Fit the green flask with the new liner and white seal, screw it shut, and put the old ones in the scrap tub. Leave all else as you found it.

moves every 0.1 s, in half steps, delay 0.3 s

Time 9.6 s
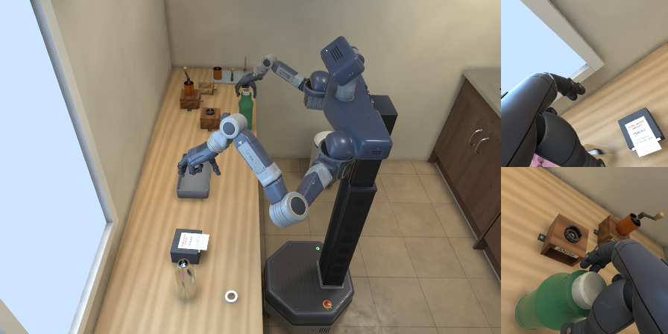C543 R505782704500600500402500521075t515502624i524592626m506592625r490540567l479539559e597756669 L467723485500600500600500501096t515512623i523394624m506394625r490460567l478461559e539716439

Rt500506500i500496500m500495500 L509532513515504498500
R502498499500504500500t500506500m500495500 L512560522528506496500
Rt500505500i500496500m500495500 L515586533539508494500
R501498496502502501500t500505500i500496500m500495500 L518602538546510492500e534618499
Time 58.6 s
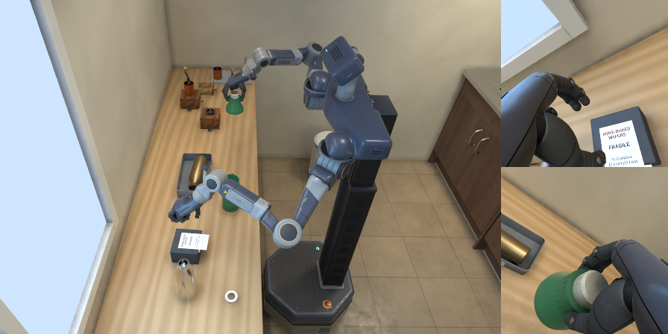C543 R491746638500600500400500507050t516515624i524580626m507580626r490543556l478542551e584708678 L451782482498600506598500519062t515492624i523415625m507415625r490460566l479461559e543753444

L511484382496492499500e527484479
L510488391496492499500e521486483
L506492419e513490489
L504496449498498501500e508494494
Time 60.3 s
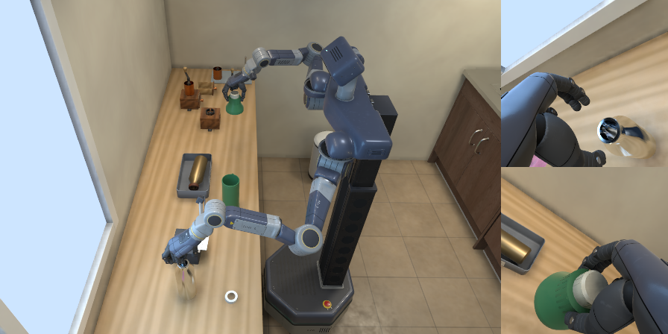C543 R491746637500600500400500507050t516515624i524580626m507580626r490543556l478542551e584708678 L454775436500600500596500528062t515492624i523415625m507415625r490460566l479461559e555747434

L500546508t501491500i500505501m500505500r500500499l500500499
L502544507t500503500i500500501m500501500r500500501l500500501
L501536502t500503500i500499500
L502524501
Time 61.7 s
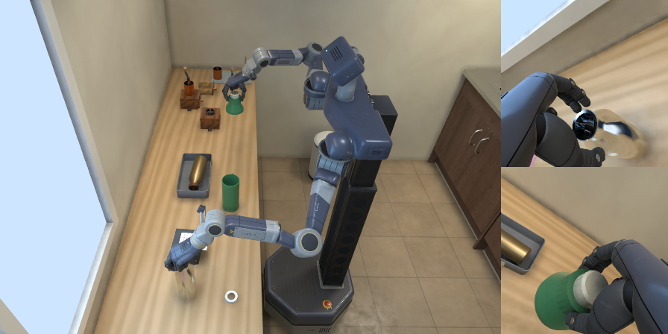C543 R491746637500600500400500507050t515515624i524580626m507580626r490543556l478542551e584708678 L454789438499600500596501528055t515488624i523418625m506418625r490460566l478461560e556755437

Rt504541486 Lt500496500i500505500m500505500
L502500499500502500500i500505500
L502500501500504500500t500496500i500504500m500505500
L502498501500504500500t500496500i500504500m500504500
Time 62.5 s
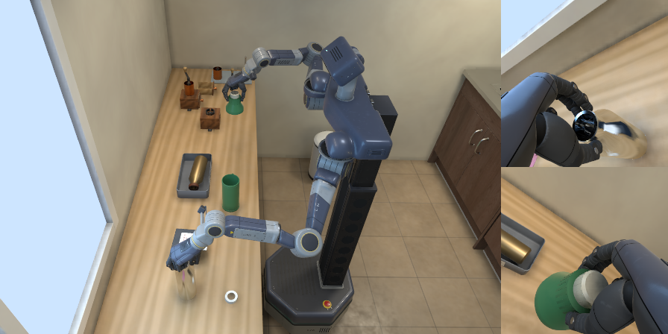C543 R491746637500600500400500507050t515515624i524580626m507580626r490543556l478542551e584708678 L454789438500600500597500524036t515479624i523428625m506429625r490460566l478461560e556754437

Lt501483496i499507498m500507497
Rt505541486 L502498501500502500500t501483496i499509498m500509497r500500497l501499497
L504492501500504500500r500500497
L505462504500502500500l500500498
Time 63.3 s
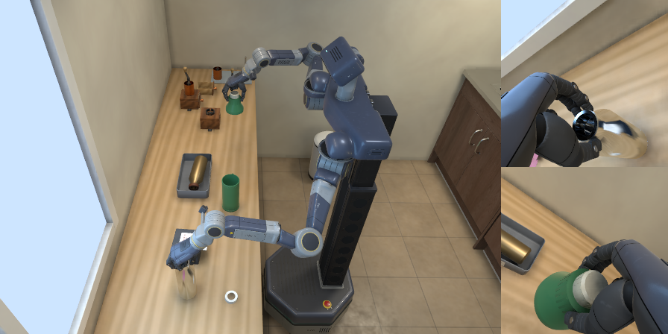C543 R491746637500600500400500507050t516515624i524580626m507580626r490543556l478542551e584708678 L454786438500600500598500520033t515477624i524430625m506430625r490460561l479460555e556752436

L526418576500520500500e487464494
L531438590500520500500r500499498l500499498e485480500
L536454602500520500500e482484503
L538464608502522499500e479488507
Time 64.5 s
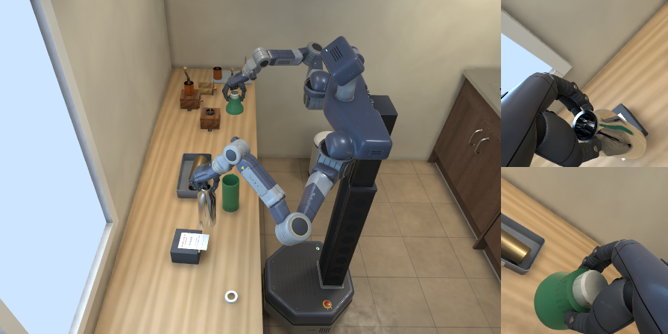C543 R491746637500600500400500507050t516515624i524580626m507580626r490543556l478542551e584707678 L472747494500600500597500477033t515477624i524430625m506430625r490457556l478458551e543735437

L539476611500524500500e443472553
L541484613502524501500e446476559
L539492613502524501500e448482566
L537500604500524500500e454484566
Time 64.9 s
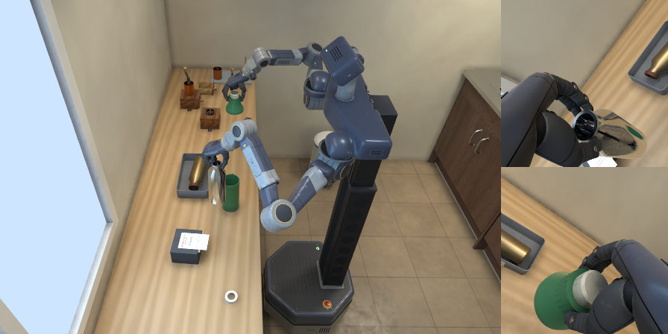C543 R491746638500600500400500507050t516515624i524580626m507580626r490543556l478542551e584708678 L479741519500600500591500459033t515477624i524430625m506430625r490457556l478458551e531729446

L533506590500522500500e465490559
Re498502501 L521506552502514501500
L509502513
hold
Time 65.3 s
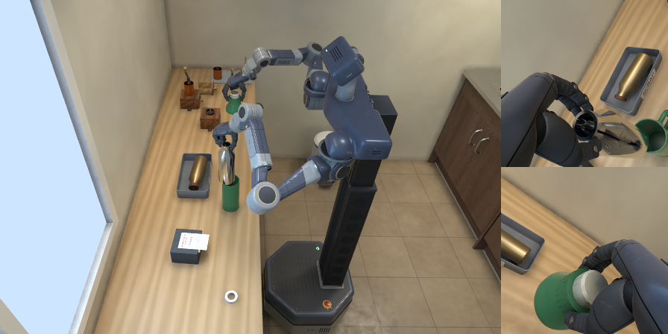C543 R491746638500600500400500507050t516515624i524580626m507580626r490543556l478542551e584708678 L487740544500600499582500442033t515477624i524430625m506430625r490457556l478458551e519724460

hold
hold
hold
Rt502541486
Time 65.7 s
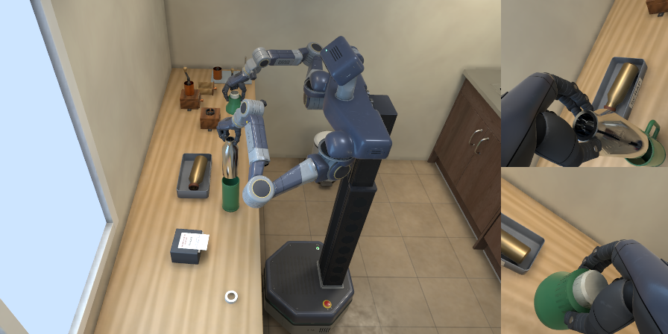C543 R491746638500600500400500507050t516515624i524580626m507580626r490543556l478542551e584708678 L490741551499600500578500437033t515477624i524430625m506430625r490457556l478458551e517725464

hold
hold
hold
L505506491501500498500
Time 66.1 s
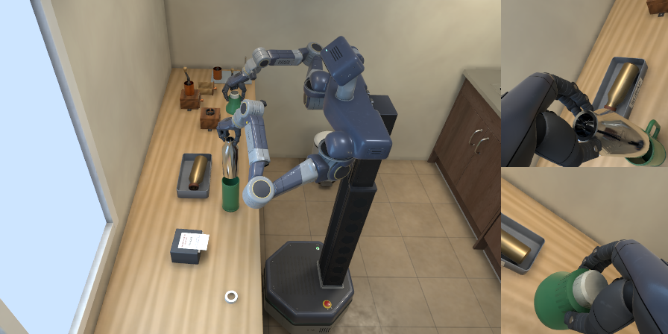C543 R491746638500600500400500507050t516515624i524580626m507580626r490543556l478542551e584708678 L490741551499600500578501437033t515477624i524430625m506430625r490457556l478458551e517725464

L508514488502500499500
L507522490e511516484
L505528491e510516486
L504530493e508524488
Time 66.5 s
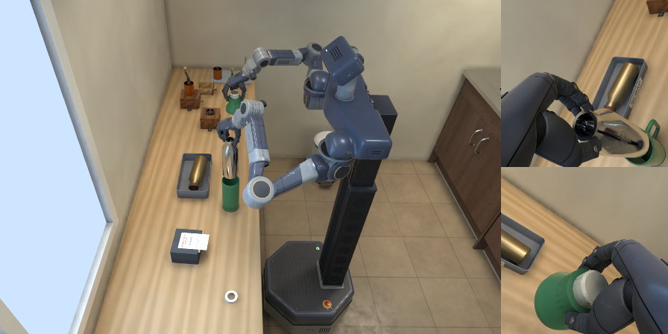C543 R491746638500600500400500507050t516515624i524580626m507580626r490543556l478542551e584708678 L490741550500600500578500438033t515477624i524430625m506430625r490457556l478458551e517725464

L503530497e505524495
L502536499e508524494
L502546499e511530491
L503564497e513538489
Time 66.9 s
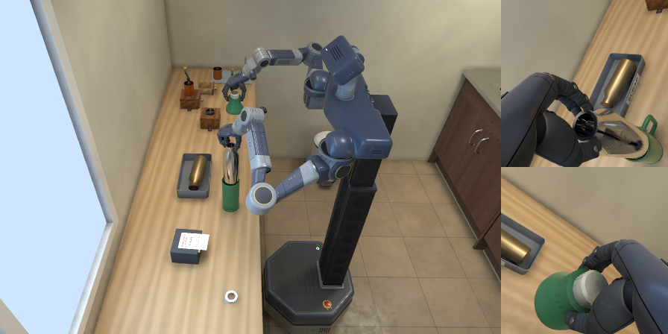C543 R491746638500600500400500507050t516515624i524580626m507580626r490543556l478542551e584708678 L490748549500600501578501437033t515477624i524430625m506430625r490457556l478458551e519730461

L503576497e518546488
L503582497e524554490
L502582499t502484496e525552493
L502578499e523544492
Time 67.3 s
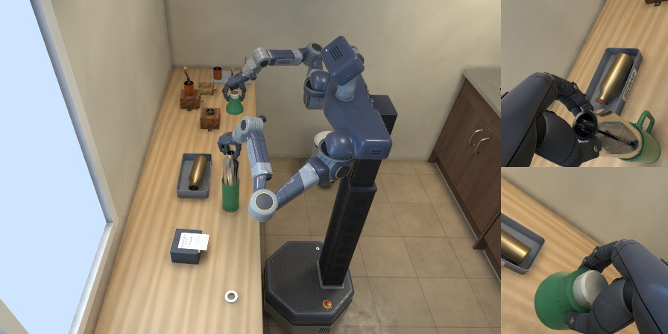C543 R491746638500600500400500507050t516515624i524580626m507580626r490543556l478542551e584708678 L490759549500600501578501437033t515477624i524430625m506430625r490457556l478458551e522737459

L502568499e521538493
L502552499e518530497
L503536497e513520498
L503520497
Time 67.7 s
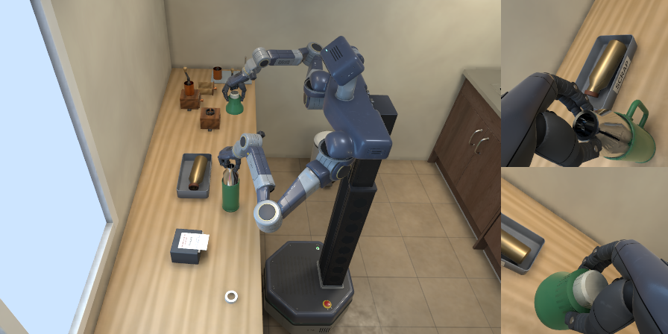C543 R491746638500600500400500507050t516515624i524580626m507580626r490543556l478542551e584708678 L490777549500600501578501437033t516477624i524430625m506430625r490457556l478458551e527747457

L502508499
L502502499
hold
hold
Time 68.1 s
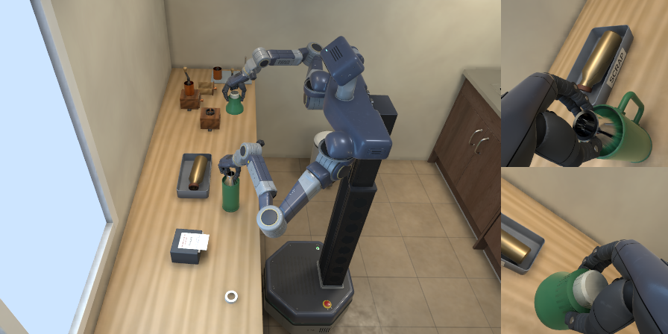C543 R491746638500600500400500507050t516515624i524580626m507580626r490543556l478542551e584708678 L491786549500600501578501437033t516477624i524430625m506430625r490457556l478458551e530752457

L502498499500498500500t501488498i499507499m500506499
Lt500496500i500502500m500502500
L502500499500498500500t500501500i500499500m500499500
L502500499500496500500t500502500i500498500m500498500
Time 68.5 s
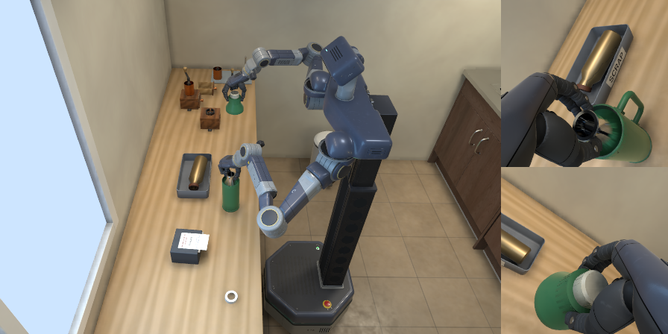C543 R491746638500600500400500507050t516515624i524580626m507580626r490543556l478542551e584708678 L491787549500600501578501438033t516477624i524430625m506430625r490457556l478458551e530753457

Lt500503500i500497500m500497500
L503496497500498500500t500504500i500496500m500496500
L503476497t500506500i500493500m500492500r500502504l500501504
L502454492t499505500m500494500r500501503l500501503
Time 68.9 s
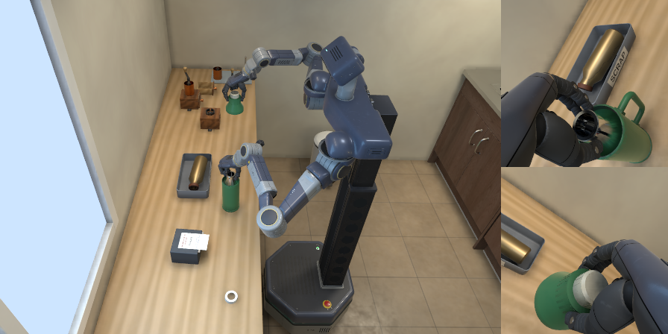C543 R491746638500600500400500507050t516515624i524580626m507580626r490543556l478542551e584708678 L490787549500600501580501440037t516480624i524428625m506428625r490457556l478458551e530753457

L502446470500494500500r500502507l501502506
L502450440500488500500r500500504l501501503e517474461
L503470409500480500500r500500504l500500503e546490442
L505494387500474500500r500500502l500500502e573508433
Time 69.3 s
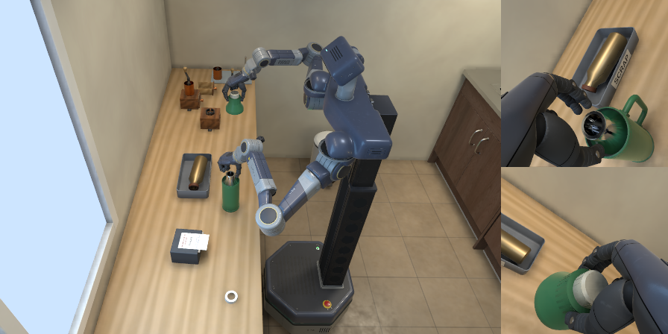C543 R491746638500600500400500507050t516515624i524580626m507580626r490543556l478542551e584708678 L490780548500600501580500440050t516485624i524421625m506420625r490458559l478460554e528751457

L504510383500472500500r500500502e587518435
L504520385500472500500e589518448
L503530387500470500500r500500501l501500501e595522458
L502538390498470499500r500501501
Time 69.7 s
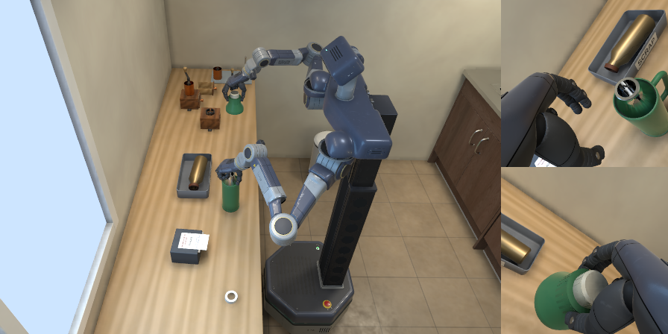C543 R491746638500600500400500507050t516515624i524580626m507580626r490543556l478542551e584708678 L491776527500600501589501455051t515486624i524420625m506420625r490459564l478460558e538749446

L502544390498470499500
L502548390500468500500r500501501l500500501e595524487
L501548392500468500500
L503548393498470499500
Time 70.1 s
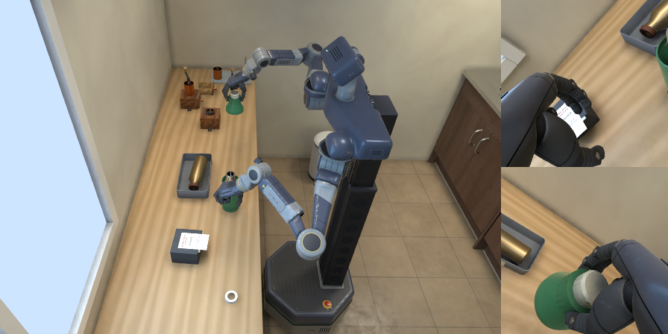C543 R491746638500600500400500507050t516515624i524580626m507580626r490543556l478542551e584708678 L491783502500600501597501476051t515486624i524420625m506420625r490459565l479461559e560754436

L503550393498470499500
L501550392498470499500e558514508
L501550392498470499500e547510509
L503550393500468500500e540512511
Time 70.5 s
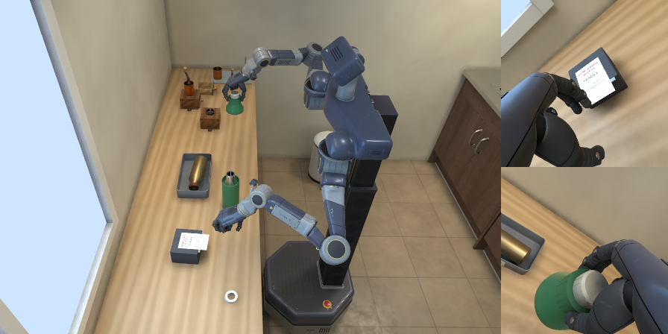C543 R491746637500600500400500507050t516515624i524580626m507580626r490543556l478542551e583708678 L491794478500600501600500500051t515486624i524420625m506420625r490460566l478461560e580760435

L503550393500468500500e532514513
L503548395498470501500e520512512
L502546399498472501500e512512510
L503542407500472500500e504510507
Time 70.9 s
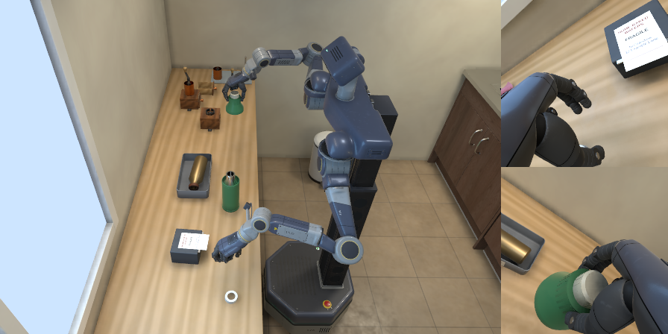C543 R491746637500600500400500507050t516515624i524580626m507580626r490543556l478542551e583708678 L492806454500600501597500524051t515486624i524420625m506420625r490460566l478461560e592763437

L503530430500480500500
L502518457498488501500
L501508482498494501500
hold
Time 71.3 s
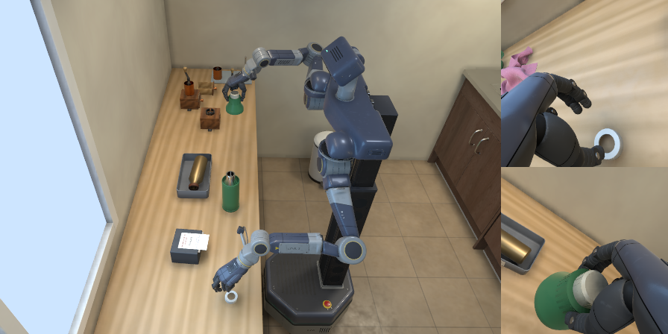C543 R491746637500600500400500507050t516515624i524580626m507580626r490543556l478542551e583708678 L492816433500600501590499544051t515486624i524420625m506420625r490460566l478461560e595765439

hold
hold
Rt504541486m499479494
hold
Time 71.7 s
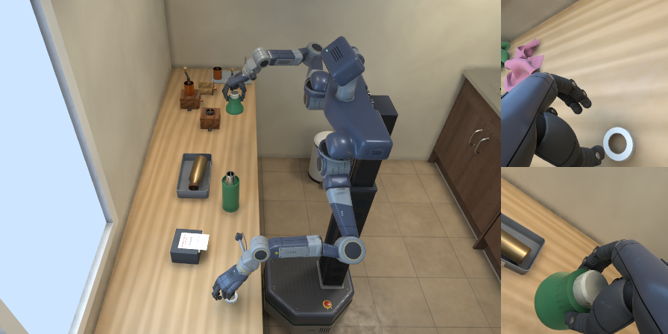C543 R491746637500600500400500507050t516515624i524580626m507580626r490543556l478542551e583708678 L492818429500600500588500547051t515486624i524420625m506420625r490460566l478461560e595766440

L501498502
hold
hold
hold
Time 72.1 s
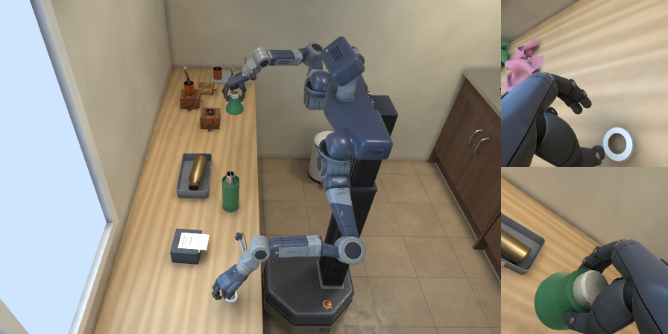C543 R491746637500600500400500507050t516515624i524580626m506580626r490543556l478542551e583708678 L492818429500600500588500547051t515486624i524420625m506420625r490460566l478461560e595766440

L502502499t500491500i500508500m500509500
L502504501t500488500i500512500m500512500
L502510501t500488500i500512500m500512500
L499514502t500491500i500505500m500506500
L499516502t500497500i500505500m500505500
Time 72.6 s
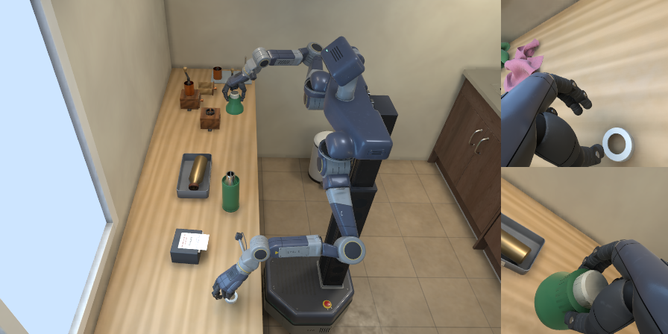C543 R491746637500600500400500507050t516515624i524580626m506580626r490543556l478542551e583708678 L492818429500600500588500547043t515482625i524425625m506425626r490460566l478461560e595766440

L501516502t500497500
L501518502t500497499i499504499m500503499l501500499
L501518502t500498500i500501500m500501500l501500500
L501516502
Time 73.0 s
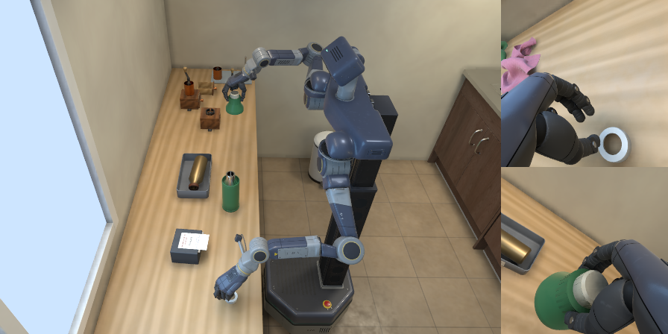C543 R491746637500600500400500507050t516515624i524580626m506580626r490543556l478542551e583708678 L492821430500600500588500547023t515472625i524434626m506434626r490460566l478461560e594768441

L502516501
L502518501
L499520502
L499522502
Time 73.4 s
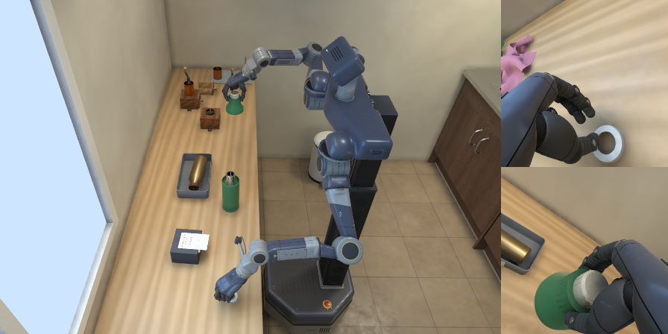C543 R491746637500600500400500507050t516515624i524580626m506580626r490543556l478542551e583708678 L491825430500600500588500547019t515470624i524436625m506436626r490460566l479461560e594769443

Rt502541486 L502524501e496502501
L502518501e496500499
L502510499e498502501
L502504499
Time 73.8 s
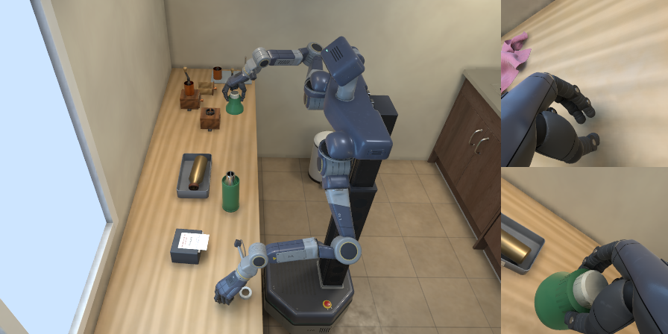C543 R491746637500600500400500507050t516515624i524580626m506580626r490543556l478542551e583708678 L491830431500600500588500547019t515470625i524436625m506436626r490460566l479461560e594771444

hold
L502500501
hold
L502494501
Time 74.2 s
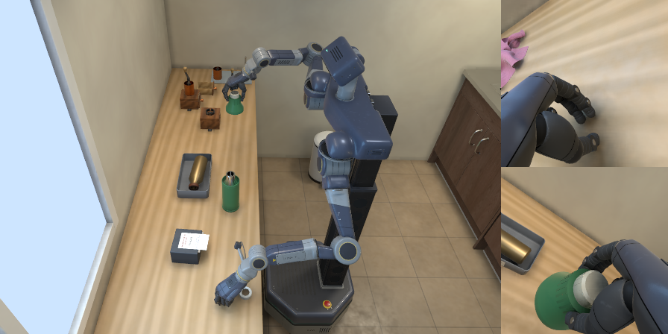C543 R491746637500600500400500507050t515515624i524580626m506580626r490543556l478542551e583708678 L491832431500600500588500547019t515470625i524436625m506436626r490460566l479461560e593771444

L504470501500498500500
L512446503500496500500
L543438510500496500500
L569444520500496500500e564490510
L563460518500496500500e556480501
L544478513e536436462
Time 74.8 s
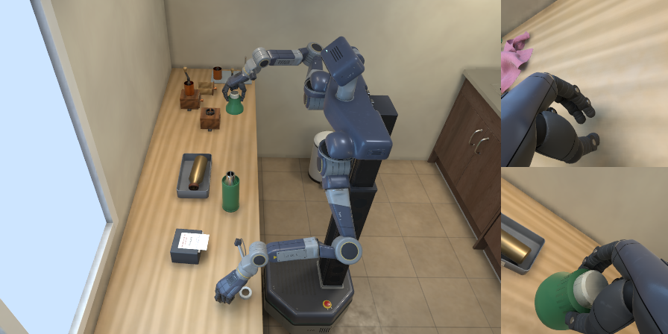C543 R491746637500600500400500507050t515515624i524580626m506580626r490543556l478542551e583708678 L492826431500600500588500548019t515470625i524436625m506436626r490460566l479461560e595771443

L523492507e514434456
Le502470480
L502502501
hold
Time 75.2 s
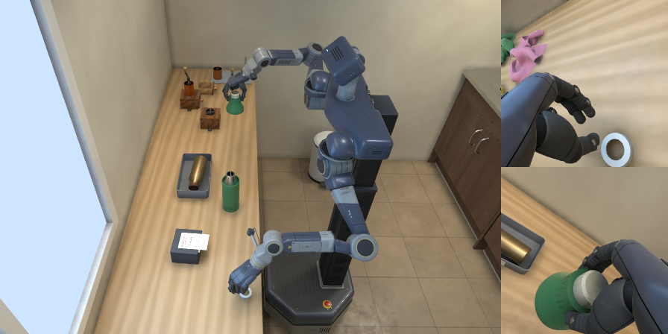C543 R492746638500600500400500507050t515515624i524580626m506580626r490543556l478542551e583708678 L504817435499600499586501550019t515470625i524436625m506436626r490460566l479461560e606764442

L504500501
L502510501
L502526501e493496494
L499544502e487484486
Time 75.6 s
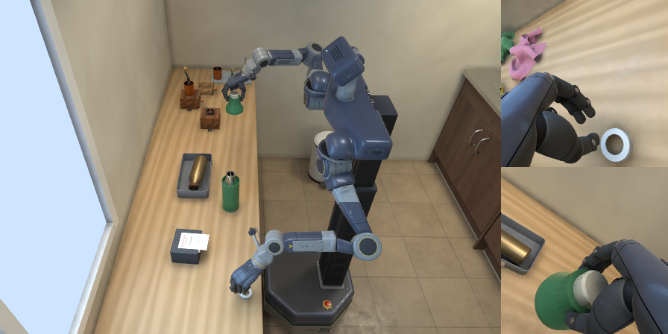C543 R491746637500600500400500507050t515515624i524580626m506580626r490543556l478542551e583708678 L505818435500600500587501550019t515470625i524436625m506436626r490460566l479461560e607760439

L500554500e482484484
L502548501e482484484
L502534501e485488487
L502520501e489496495
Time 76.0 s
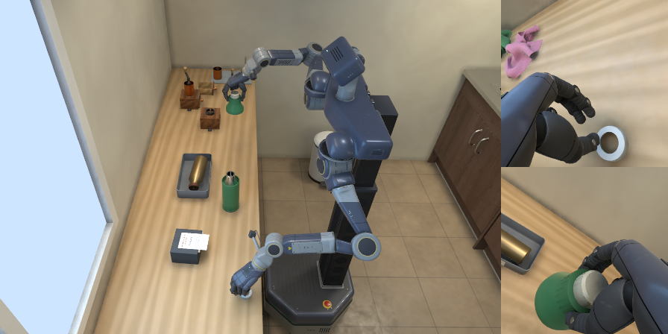C543 R491746638500600500400500507050t515515624i524580626m506580626r490543556l478542551e583708678 L505823435500600500587500550019t515470625i524436625m506436626r490460566l479461560e606759438

L502512501
hold
hold
hold
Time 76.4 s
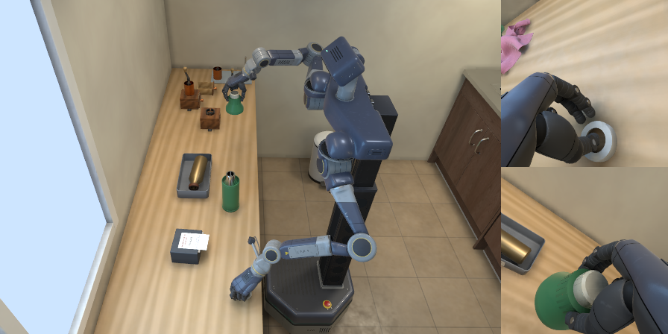C543 R491746637500600500400500507050t515515624i524580626m506580626r490543556l478542551e583708678 L505832435500600500587500550019t515470625i524436625m506436626r490460566l479461560e603756435

Lt500495500i500505500m500506500
L502500501500502500500
L502500501500504500500t500495500i500506500m500506500
Lt500495500i500506500m500506500
L502498499500502500500t500495500i500506500m500506500
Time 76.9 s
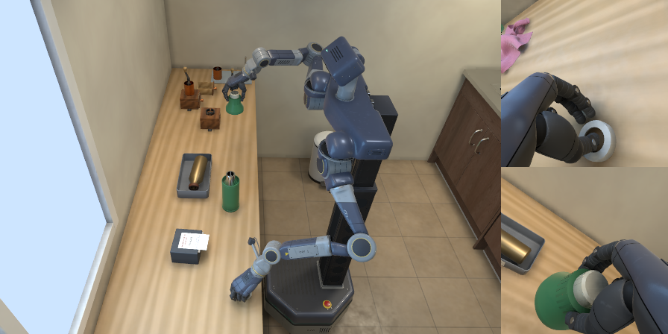C543 R491746637500600500400500507050t515515624i524580626m506580626r490543556l478542551e583708678 L505832435500600500587500550017t515469625i524437626m506437626r490460566l479461560e603757436

L502498499500504500500t500497500i499506500m500506500
L502500501500504500500t500496498i499502499m500502498
L502500501500504500500t500494498r500499498l500500498
Lr500500497
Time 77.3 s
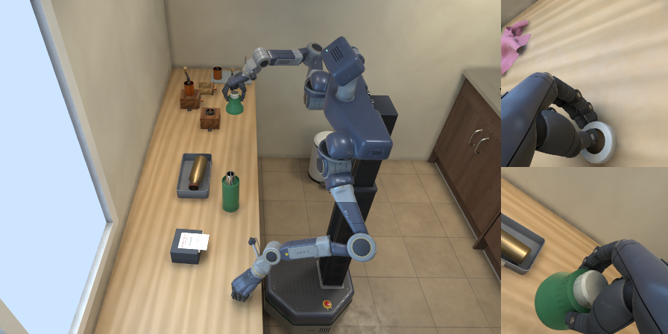C543 R491746637500600500400500507050t515515624i524580626m506580626r490543556l478542551e583708678 L505832435500600500588500548005t515464625i524444626m507445626r490460566l479461560e602756435

L502498501500502500500r500500497l500500497
L502498501500504500500i499503499m499503499r500500497
L500494500
L501470504r500499498l500499498
